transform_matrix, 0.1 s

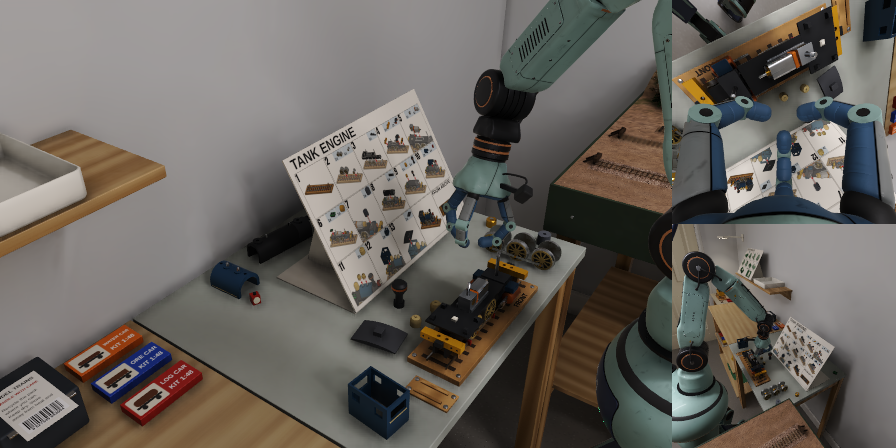R 288 -102 139, 13 31 -94, 95 22 20, 32, tips 0 -24 132, 21 12 132, -21 12 133. Base. Camera 244 832 744, 24 -82 -52, -96 -26 -3
matrix: -0.273 0.953 0.131 0.288 0.925 0.223 0.307 -0.102 0.264 0.205 -0.943 0.139; gripper: 0.032; thumb: 0.000 -0.024 0.132; index: 0.021 0.012 0.132; middle: -0.021 0.012 0.133
base: 0.000 0.000 0.000

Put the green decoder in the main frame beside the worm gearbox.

matrix: -0.562 0.821 0.104 0.292 0.816 0.529 0.233 -0.111 0.136 0.216 -0.967 0.137; middle: -0.021 0.012 0.132
